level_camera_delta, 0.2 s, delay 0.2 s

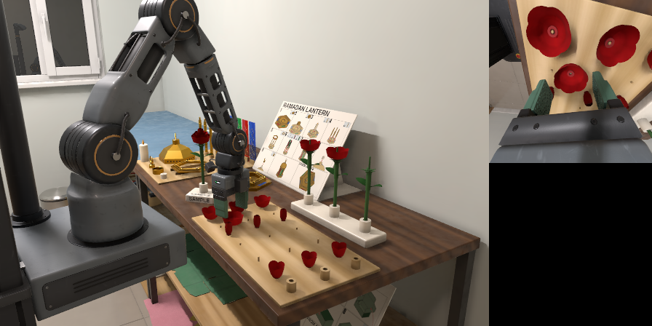R -44 418 1001, 0 100 0, 66 0 75, 69. Base. Camera 476, -1 28 96, 100 2 0

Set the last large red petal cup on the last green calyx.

R501509500 B500500500
